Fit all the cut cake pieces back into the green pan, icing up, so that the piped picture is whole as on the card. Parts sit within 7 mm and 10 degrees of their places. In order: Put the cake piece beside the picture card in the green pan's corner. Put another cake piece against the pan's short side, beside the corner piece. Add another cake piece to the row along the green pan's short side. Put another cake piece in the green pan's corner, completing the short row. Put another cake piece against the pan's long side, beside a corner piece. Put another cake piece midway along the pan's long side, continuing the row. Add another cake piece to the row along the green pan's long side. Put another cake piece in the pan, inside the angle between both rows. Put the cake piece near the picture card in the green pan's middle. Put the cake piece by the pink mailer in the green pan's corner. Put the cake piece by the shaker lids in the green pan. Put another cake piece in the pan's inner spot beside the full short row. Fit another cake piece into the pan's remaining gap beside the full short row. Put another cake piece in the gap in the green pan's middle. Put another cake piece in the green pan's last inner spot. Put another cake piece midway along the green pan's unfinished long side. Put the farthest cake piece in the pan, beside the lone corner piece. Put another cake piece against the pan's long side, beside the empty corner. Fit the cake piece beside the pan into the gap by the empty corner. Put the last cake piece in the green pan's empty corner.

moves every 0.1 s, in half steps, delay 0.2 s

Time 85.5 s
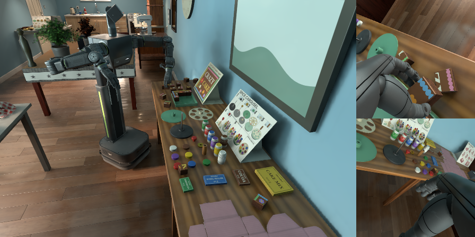C532 R400632552500600500587500450081t513490603i518589604m503590605r489590602l476588586e306605568 L486672654501597525511475596031t513483604i520439605m506440605r492466549l482466544e479600732

L585538417499470498500e498534393
L566538437499478498500
L545530459499484496500
L523518481
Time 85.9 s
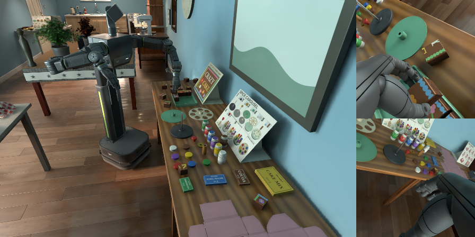C532 R400632552500600500587500450081t513490603i518589604m503590605r489590602l476588586e306605568 L503677637496597526491474596031t513483604i520440605m506440605r491465548l482465543e480605714

hold
hold
hold
hold
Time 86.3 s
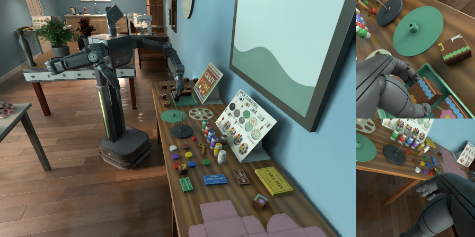C532 R400631552500600500587500450081t513490603i518589604m503590605r489590602l476588586e306605568 L506680634496597525487474596031t513483604i520440605m506440605r491465548l482465543e479607710

L498518500498500500500
L499536498498498500500
L498550500
L498552501
